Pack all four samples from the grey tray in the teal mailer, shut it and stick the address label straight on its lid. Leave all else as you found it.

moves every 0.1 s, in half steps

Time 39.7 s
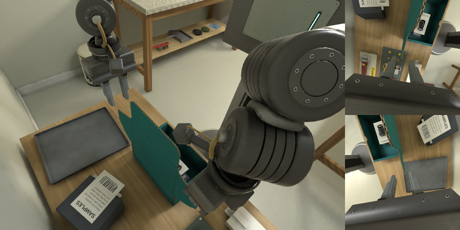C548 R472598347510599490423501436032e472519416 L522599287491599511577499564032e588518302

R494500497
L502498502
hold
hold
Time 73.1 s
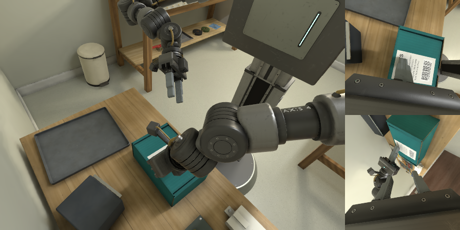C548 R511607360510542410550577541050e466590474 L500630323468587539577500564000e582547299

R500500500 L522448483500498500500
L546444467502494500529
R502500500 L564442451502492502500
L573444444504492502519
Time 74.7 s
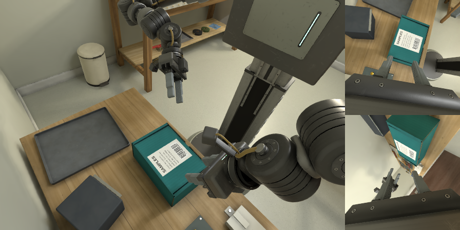C548 R512607360510542410550577541050e466590474 L523609305462585538571500571050e611532283

hold
hold
hold
hold
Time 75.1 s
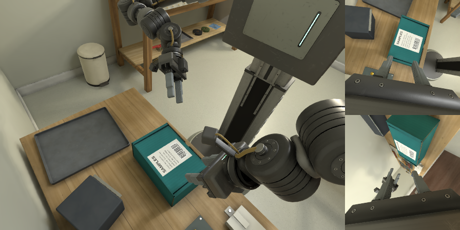C548 R511607360510541410550577541050e466590474 L523610305462585538571500571050e611532283

done
